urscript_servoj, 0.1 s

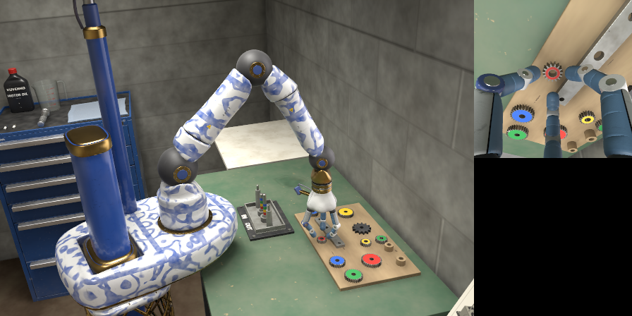R joints 11 38 -12 117 18 27 -22, 442 -151 50, 1 0 -100, 97 -26 1, 36, tips 0 -26 147, 22 13 146, -22 13 147. Torso joints 590. Base. Camera -353 -1115 891, 43 80 -42, 86 -50 -7
servoj([0.1976, 0.6637, -0.2176, 2.0347, 0.3131, 0.4636, -0.3884])
rq_move(190)
set_thumb([0.000, -0.026, 0.147])
set_index([0.022, 0.013, 0.146])
set_middle([-0.022, 0.013, 0.147])
set_torso([0.590])
set_base([0.000, 0.000, 0.0000])

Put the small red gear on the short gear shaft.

servoj([0.2149, 0.6893, -0.2001, 2.0403, 0.3190, 0.4314, -0.4069])
